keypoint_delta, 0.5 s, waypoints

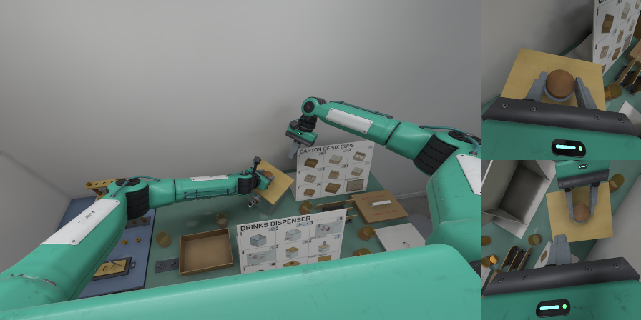R 217 566 506, -26 92 -31, -75 1 66, 0. L 127 698 497, 57 56 61, 74 -2 -67, 50. Base. Camera 899, 0 76 65, 100 0 0

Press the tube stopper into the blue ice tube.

R500500500500500500500500500 L501513500492501506506501493 B500500500
